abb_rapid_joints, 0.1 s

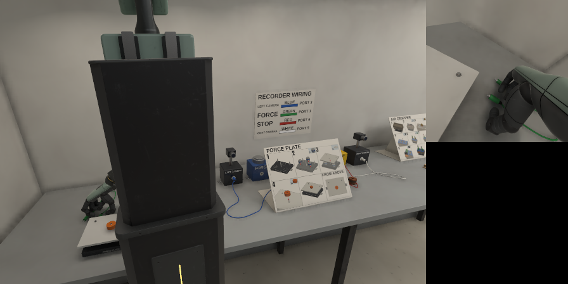R joints -29 -4 117 31 -91 -42, 359 294 827, -10 2 -99, 19 98 0, 28, tips 22 24 129, 22 88 130, 8 52 89, -13 49 80. Torso joints 647. Base. Camera -604 28 1480, 90 -27 -34, -30 -95 -3
MoveAbsJ [-28.9,-3.6,117.0,31.1,-91.1,-41.5], vmax, fine, tool0;
g_MoveTo 27.5;
Set_thumb [21.7,23.7,128.8];
Set_index [22.0,88.3,130.5];
Set_middle [8.1,52.4,89.1];
Set_ring [-13.3,48.6,79.8];
Set_torso [646.7];
Set_base [0.0,0.0,0.0];

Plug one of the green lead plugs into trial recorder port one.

MoveAbsJ [-28.9,-4.0,115.9,31.0,-89.8,-42.4], vmax, fine, tool0;
g_MoveTo 23.6;
Set_thumb [22.3,25.2,128.4];
Set_index [22.5,83.8,130.2];
Set_middle [8.1,52.7,88.8];
Set_ring [-13.3,49.1,79.1];
